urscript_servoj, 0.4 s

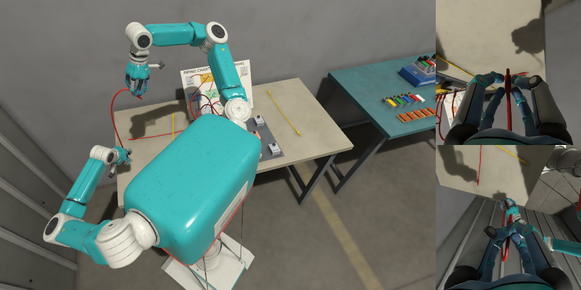R joints 110 62 -67 104 119 -88 -41, 399 -130 470, 12 25 -96, -39 90 18, 0, tips 0 0 121, 7 0 123, 0 13 121, -11 0 121. L joints 53 27 -56 98 53 -66 -38, 476 -8 126, 29 -50 -82, 39 84 -37, 18, tips 0 15 123, 18 0 123, 0 -17 123, -16 0 123. Torso joints 552. Base. Camera -271 289 1075, 35 -51 -79, -82 -58 1
servoj([1.9134, 1.0741, -1.1691, 1.8187, 2.0831, -1.5435, -0.7079]) # right
rq_move(254) # right
set_thumb([0.000, 0.000, 0.121]) # right
set_index([0.007, 0.000, 0.123]) # right
set_middle([0.000, 0.013, 0.121]) # right
set_ring([-0.011, 0.000, 0.121]) # right
servoj([0.9194, 0.4675, -0.9795, 1.7158, 0.9190, -1.1457, -0.6687]) # left
rq_move(218) # left
set_thumb([0.000, 0.015, 0.123]) # left
set_index([0.018, 0.000, 0.123]) # left
set_middle([0.000, -0.017, 0.123]) # left
set_ring([-0.016, 0.000, 0.123]) # left
set_torso([0.552])
set_base([0.000, 0.000, 0.0000])

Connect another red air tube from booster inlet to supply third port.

servoj([1.9132, 1.0752, -1.1685, 1.8197, 2.0831, -1.5425, -0.7077]) # right
rq_move(255) # right
set_thumb([0.000, 0.015, 0.108]) # right
set_index([-0.021, 0.000, 0.100]) # right
set_middle([0.002, -0.012, 0.103]) # right
set_ring([0.009, 0.002, 0.107]) # right
rq_move(248) # left
set_thumb([0.000, 0.007, 0.123]) # left
set_index([0.010, 0.000, 0.123]) # left
set_middle([0.000, -0.009, 0.123]) # left
set_ring([-0.009, 0.000, 0.123]) # left
set_base([0.000, 0.000, -0.0005])
